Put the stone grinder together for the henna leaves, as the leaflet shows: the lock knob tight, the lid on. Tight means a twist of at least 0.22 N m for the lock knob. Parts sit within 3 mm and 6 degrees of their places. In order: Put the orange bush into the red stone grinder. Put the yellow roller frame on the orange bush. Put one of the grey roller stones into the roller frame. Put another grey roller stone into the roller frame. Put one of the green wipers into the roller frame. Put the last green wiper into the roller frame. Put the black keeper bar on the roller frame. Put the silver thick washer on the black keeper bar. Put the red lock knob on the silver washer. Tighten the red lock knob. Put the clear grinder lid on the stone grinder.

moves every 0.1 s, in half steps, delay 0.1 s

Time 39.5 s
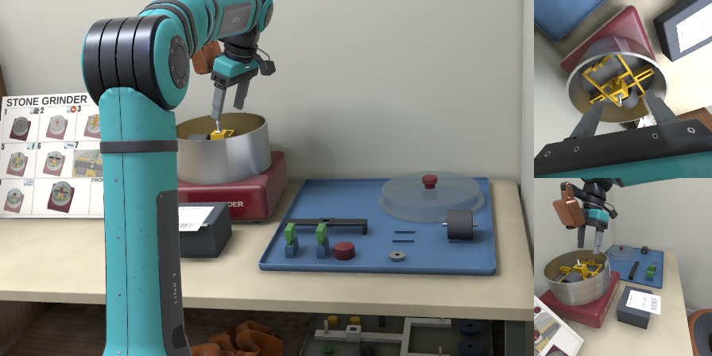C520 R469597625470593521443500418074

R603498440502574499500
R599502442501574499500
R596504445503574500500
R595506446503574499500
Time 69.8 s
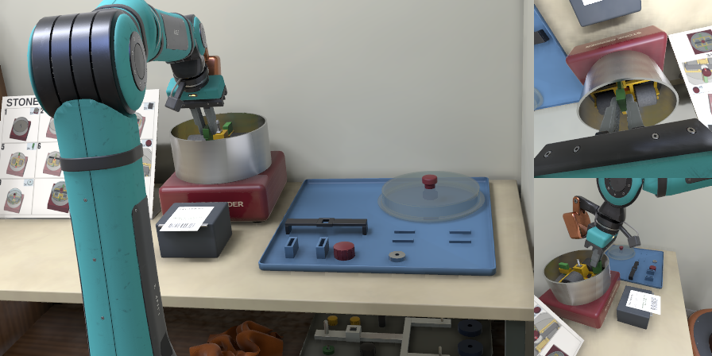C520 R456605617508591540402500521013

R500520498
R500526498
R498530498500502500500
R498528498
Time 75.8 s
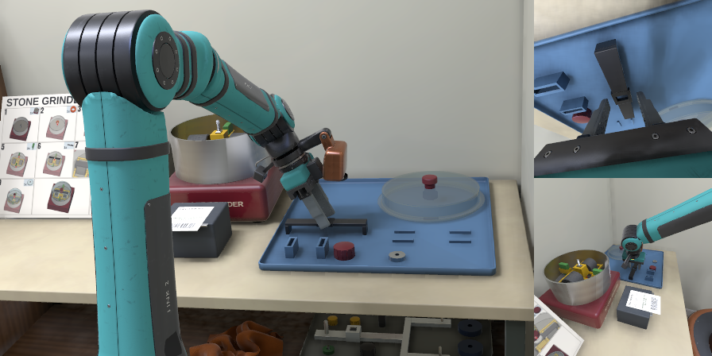C520 R514647581542590489525500597048

R500498498500500500460
R500498498500500500460
R500498498500500500460
hold
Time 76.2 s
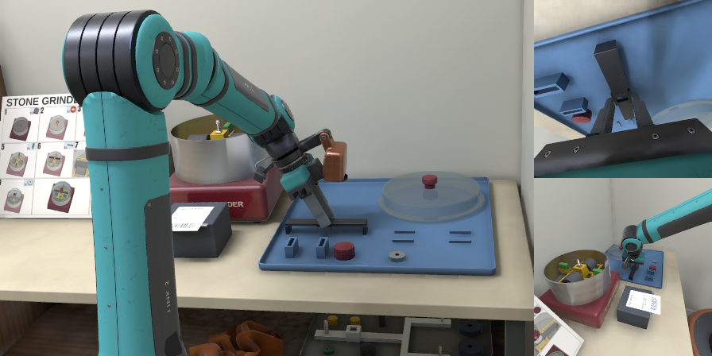C520 R514647581542590489525500597029

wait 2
R498480499
R498460499500498500500
R496434501502490500500
R495416505502478500500
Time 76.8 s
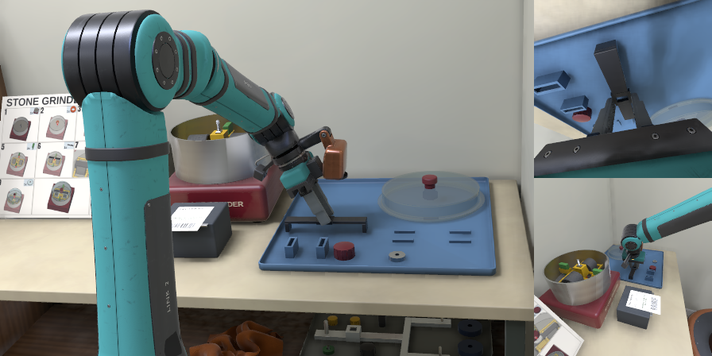C520 R514645581542590489525500597029

R492402512500460500500
R487398517500444500500
R483402524500432500500
R477406529502426500500
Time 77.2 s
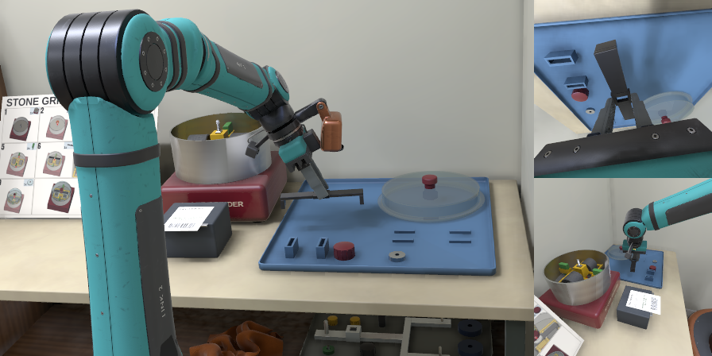C520 R513632582543590496510500599029

R474416532502424500500
R470422533502422500500
R466428536502424501500
R465432537503424499500
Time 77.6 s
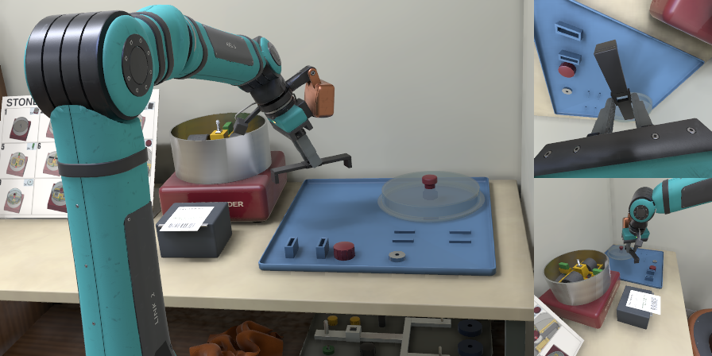C520 R509616588539591516462500593029

R461436540503424499500
R459440539500422500500
R457444542500422500500
R454448542501424502500
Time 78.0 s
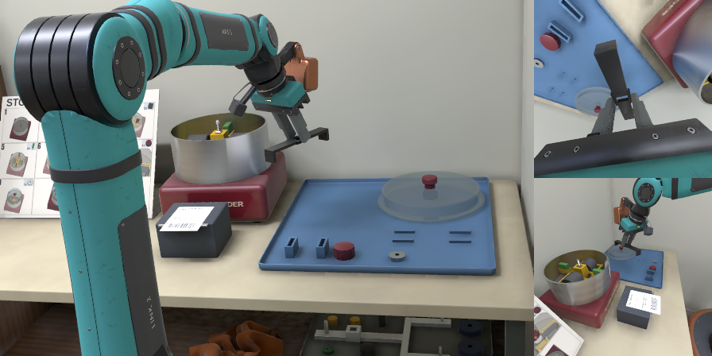C520 R502605595529590532426500567029

R454452543501424502500
R453454543501424502500
R450458543501424502500
R448462545501424502500
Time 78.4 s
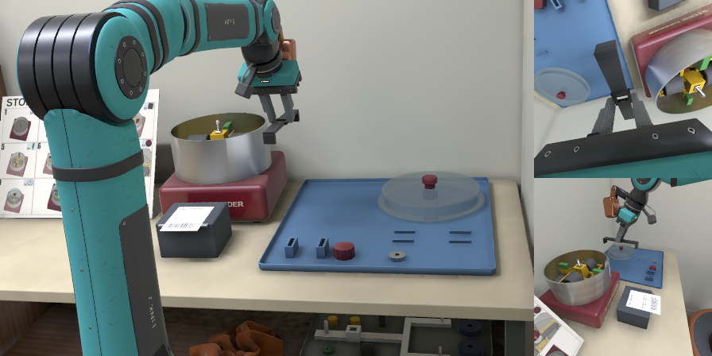C520 R495597602512590541404501528029

R446466545500424502500
R446468546500422502500
R445470546502422502500
R442474548502424502500
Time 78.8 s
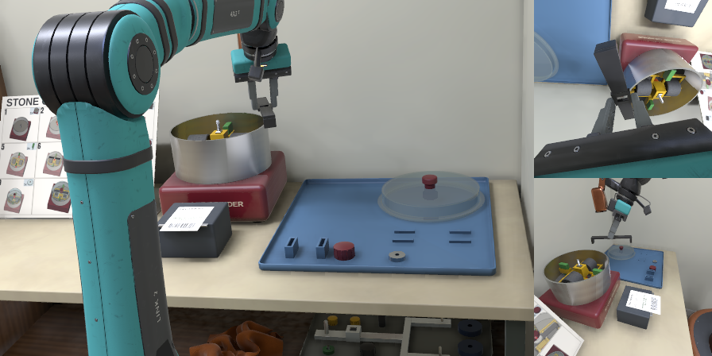C520 R486591610493591542401501483029

R439478548501424503500
R439484550499424502500
R438490552499422502500
R434498556499424502500
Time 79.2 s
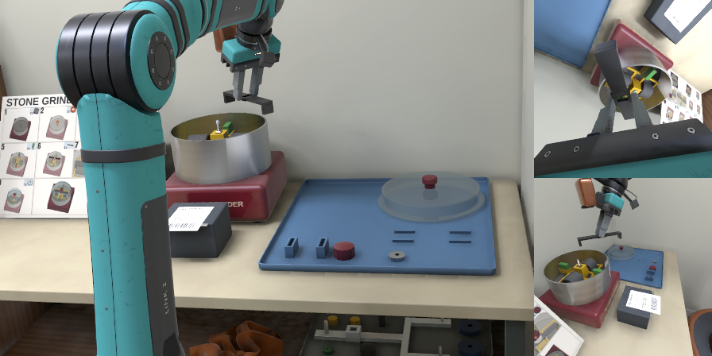C520 R476587618476590535419501442029

R431508556499424501500
R430522557498426501500
R437540550499430503500
R449554540499440503500
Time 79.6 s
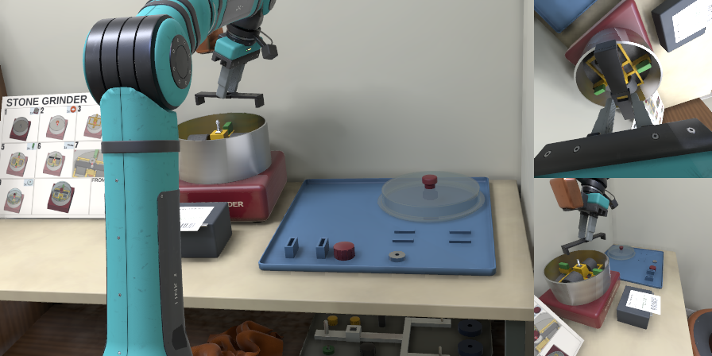C520 R465588628463590521452500412029

R467558526499460503500
R481552514500480500500
R491532504
hold
